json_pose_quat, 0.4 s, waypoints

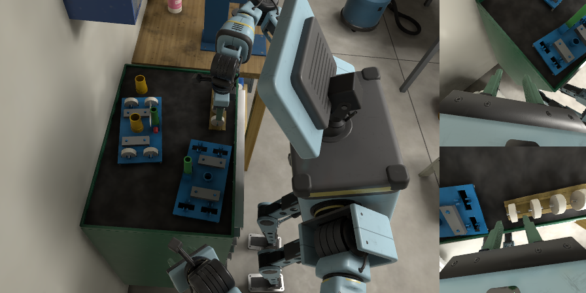R 346 -229 87, 0 1 -100, 1 -100 -1, 42. L 424 282 124, 36 -44 -82, -79 -61 -2, 44. Base. Camera 381 518 1023, -4 -54 -84, -100 -4 7
{"right": {"position": [0.346, -0.229, 0.087], "rotation": [0.003, -1.000, -0.003, 0.000], "gripper": 0.042}, "left": {"position": [0.424, 0.282, 0.124], "rotation": [0.123, 0.857, -0.422, 0.270], "gripper": 0.044}, "base": [0.000, 0.000, 0.000]}

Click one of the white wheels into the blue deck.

{"right": {"position": [0.349, -0.232, 0.050], "rotation": [0.000, -1.000, -0.005, -0.002]}, "left": {"position": [0.424, 0.282, 0.125]}}
